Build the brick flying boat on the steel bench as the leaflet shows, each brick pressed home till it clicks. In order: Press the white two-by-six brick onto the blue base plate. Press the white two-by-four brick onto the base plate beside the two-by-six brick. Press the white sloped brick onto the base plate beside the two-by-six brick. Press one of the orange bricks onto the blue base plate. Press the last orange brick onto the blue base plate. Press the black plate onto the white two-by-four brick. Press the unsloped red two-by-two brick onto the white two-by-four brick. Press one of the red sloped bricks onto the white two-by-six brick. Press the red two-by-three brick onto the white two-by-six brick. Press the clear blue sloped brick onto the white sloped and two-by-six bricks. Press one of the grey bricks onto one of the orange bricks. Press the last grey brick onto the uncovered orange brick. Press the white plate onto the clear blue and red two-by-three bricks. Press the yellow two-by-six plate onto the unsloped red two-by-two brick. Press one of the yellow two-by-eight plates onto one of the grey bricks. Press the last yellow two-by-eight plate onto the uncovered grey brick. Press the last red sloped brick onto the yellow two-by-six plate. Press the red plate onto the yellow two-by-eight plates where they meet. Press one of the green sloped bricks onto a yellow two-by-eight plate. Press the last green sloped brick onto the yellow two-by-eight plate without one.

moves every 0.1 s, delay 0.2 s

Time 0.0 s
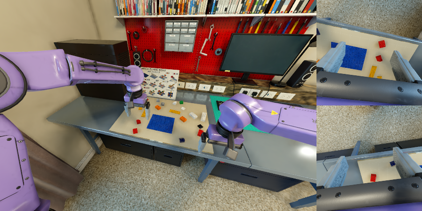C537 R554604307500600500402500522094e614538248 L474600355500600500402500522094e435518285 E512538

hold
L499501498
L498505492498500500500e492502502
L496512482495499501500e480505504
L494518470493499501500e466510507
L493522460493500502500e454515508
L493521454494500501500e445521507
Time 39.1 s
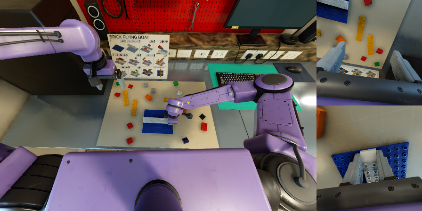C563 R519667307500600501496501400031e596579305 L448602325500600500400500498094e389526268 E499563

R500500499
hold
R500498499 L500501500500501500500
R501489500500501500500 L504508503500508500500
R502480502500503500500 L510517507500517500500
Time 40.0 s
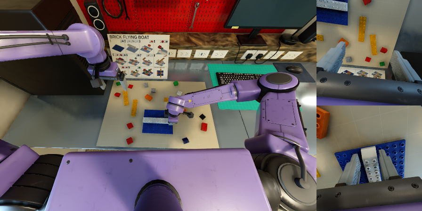C563 R520662307500600500493500400041e598577305 L450606326500600500401500513094e391528272 E499563

R544504540500536500500e530506476 L529549522501553499489e516533543
R541508537500533500500e526518476 L529549522501553499500e518536541
R533508529500527499500e520523479 L529549521501554499500e520538538
R525507521500520499500e514523483 L528550522501554499500e522540536
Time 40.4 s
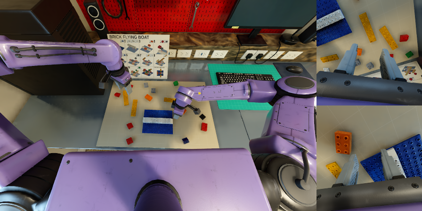C563 R531659317500600500460500408048e608575298 L458620333499600499422500562048e395537286 E499563

R516504513500512499500e508515490 L528550522500554499500e523542533
L528550522500553499500e525543530
L528550522501553500500e527544527
L528549522501553499500e528543523
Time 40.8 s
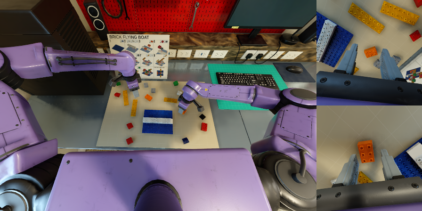C563 R540661325500600500438500421048e613582292 L467636340500600499470501595048e402549298 E499563

L526546520501550499500e528541519
L524541518501544499500e525538514
L519532515501535500500e521532510
L514524511501526500500
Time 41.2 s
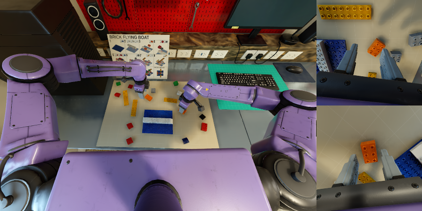C563 R541661326500600500437500422048e613583291 L476652347500600499528501596048e412563306 E499563

L508514507501516500500
hold
hold
hold
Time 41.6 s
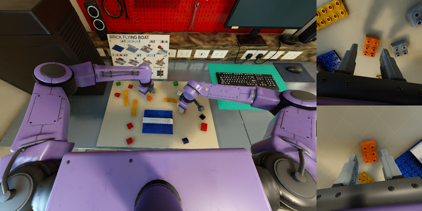C563 R541662326500600500437500422048e613583291 L481661351500600499558501582048e418572309 E499563

hold
R499506500e500507499
R499513500500501500500e499514498
R499519500e498518498
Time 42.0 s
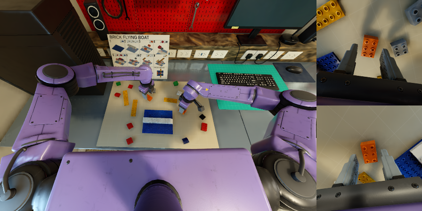C563 R541662326500600500437500422048e613583291 L482662351500600500560500580048e418572309 E499563

R499519500e498516498
R499515500
R499510500
hold
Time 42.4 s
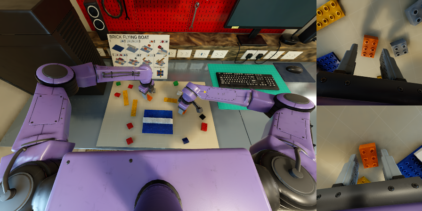C563 R540667326500600500436500423048e613587291 L482661351500600500560500580048e418572309 E499563

hold
hold
R500500500500500500460
R500500500500500500460
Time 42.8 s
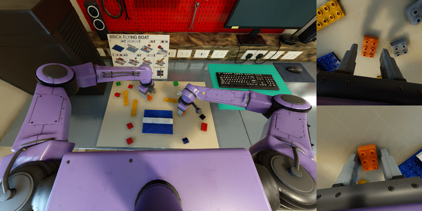C563 R540669326500600500436500423048e612589291 L482661351500600500560500580048e418572309 E499563

R500500500500500500460
R500500500500500500490
R500500499500500500490
R500500499500500500490
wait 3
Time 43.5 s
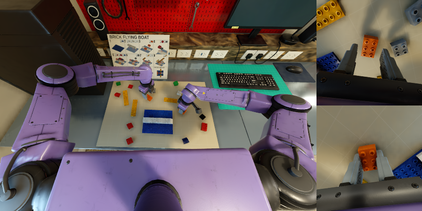C563 R540669326500600500436500423030e612589291 L482661351500600500560500580048e418572309 E499563

hold
R500490500
R500481500
R496471497500497500500
R491469491500494500500
R479471480500488500500
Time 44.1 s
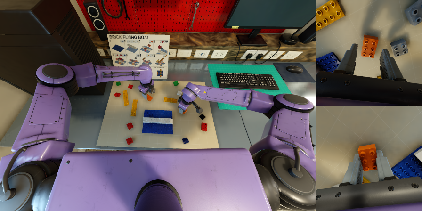C563 R540665326500600500436500423030e613588291 L482661351500600500560500580048e418572309 E499563

R468477469500483500500
R458485460500479500500
R454492455499477500500
R452497453499477500500
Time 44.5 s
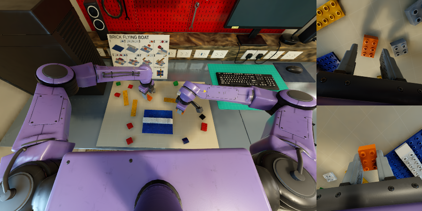C563 R533657319500600500447501415030e612584293 L482661351500600500560500580048e418572309 E499563

R451500453500477500500
R452504453500477500500e458517524
R454508455500477501500e457530517
R461514461499480501500e462535510
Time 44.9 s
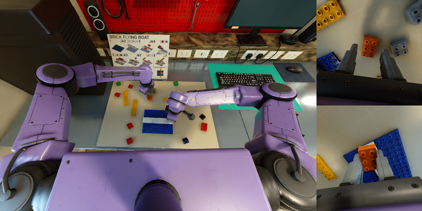C563 R518656305501600500470500404030e602585301 L482661351500600500560500580048e418572309 E499563

R469519469499483501500e468532505
R481520481500489501500e479523501
R490518490e489517498
R496512496e497511497
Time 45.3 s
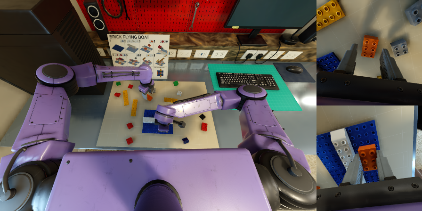C563 R506660293501600500492500400030e589594305 L482661351500600500560500580048e418572309 E499563

R499507498500499500500e499508497
Re500503499
hold
hold
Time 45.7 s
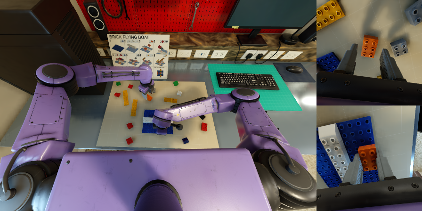C563 R504664291500600500496500400030e586599305 L482661351500600500560500580048e418572309 E499563

hold
R500502500
R500504500
R500506500
R500506500
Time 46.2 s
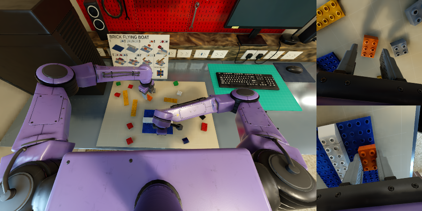C563 R504664291500600500496500400030e586599305 L482661351500600500560500580048e418572309 E499563

R500506500
R500507500e501508496
R500509500e501512494
R500513500e502515492
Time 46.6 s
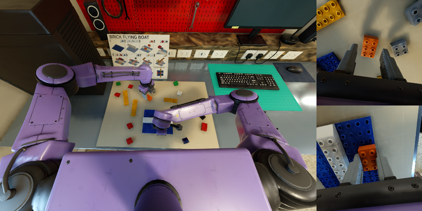C563 R504666291500600500496500400030e586600304 L482661351500600500560500580048e418572309 E499563

R500514500e501513493
R500511500
hold
hold
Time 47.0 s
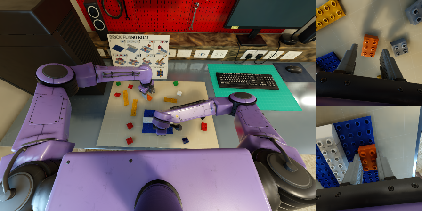C563 R504667291500600500496500400031e586603304 L482661351500600500560500580048e418572310 E499563

R500506500 L500507501
R500501500 L500513501
R500500500 L500519501
L499520501
L499515500
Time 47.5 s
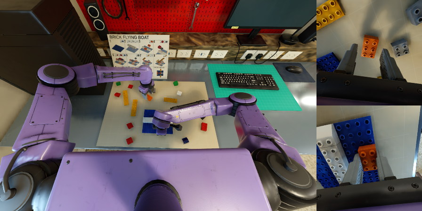C563 R504667291500600500496500400030e586603303 L482663351500600500560500580048e418573310 E499563

L500510500
hold
hold
hold
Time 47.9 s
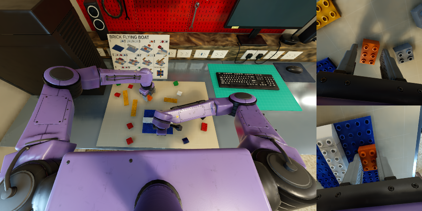C563 R504667291500600500496500400030e587603303 L482668351500600500560500580048e420576310 E499563

R500500500500500500511 L500500500500500500460
L500500500500500500460
L500500500500500500460
hold
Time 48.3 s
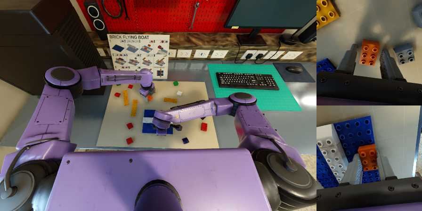C563 R504667291500600500496500400042e587603303 L482669351500600500560500580040e420576310 E499563

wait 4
R500489500
R501478500500499500500 L500499498
R507470503500497500500 L503495495500497500500
R516470505500494500500 L508489489500493500500
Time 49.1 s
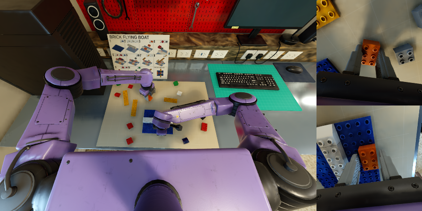C563 R504666291500600500496500400041e587603303 L482669351500600500560500580030e420576310 E499563

R533476511500489500500 L517485480500487500500e501488501
R549484516499485500506 L526484470500482500500
R561493520499482500500 L532486462500478500500
R567500523500480500500 L535488458500476500500
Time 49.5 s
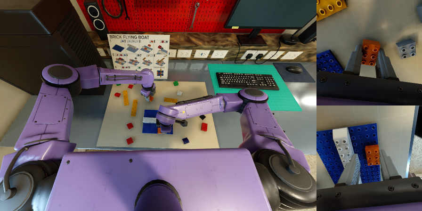C563 R511657293500600500504500400041e592597303 L485666347500600500552500585030e420574310 E499563

R568504523500479500500 L536491457500475500500
R568506523500479500500 L535494458500475500500e524486503
R568507523500480499500 L532498461500477500500
R568508523500480499500 L527502466499480500500
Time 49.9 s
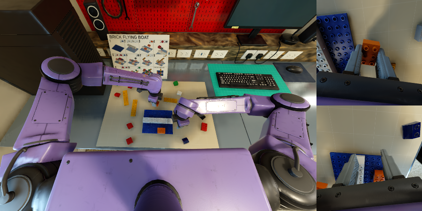C563 R531657301499600500526500403047e611588292 L496662334500600501528499596030e425567311 E499563

R568508523500480499500 L519506476499485500500
R567508523500480500500 L513508485499490499500
R562507521500481500500 L506507492500494499500
R555506519500483500500
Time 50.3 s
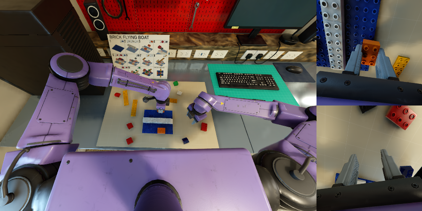C563 R553659308500600500546500411047e625582276 L504663324500600500507500600030e433565311 E499563

R543504515501486499500
R532503511501490499500 L500500500500500500500
R519502507
hold
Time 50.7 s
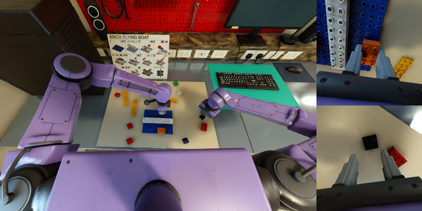C563 R570661314500600500562500421047e630578263 L506664323500600500504500600030e434565311 E499563

R503500501500499500500
hold
hold
hold
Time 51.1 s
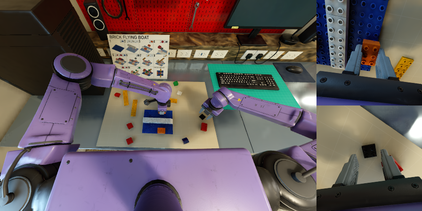C563 R574661315500600500565500424047e631578261 L506664323500600500504500600030e435565311 E499563

L500503500
L500506500
L499508499
L499507499
L499507499
